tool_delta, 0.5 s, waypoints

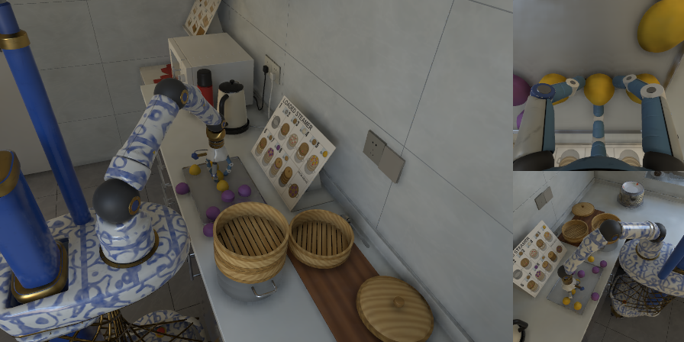R -135 946 1172, 0 100 0, 15 0 99, 47, tips 0 -31 147, 28 16 147, -27 16 147. Base. Camera 968, 2 62 79, 100 -3 0

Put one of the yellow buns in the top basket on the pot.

R499500499500500500481t500505498i493495497m507496497 B500500500
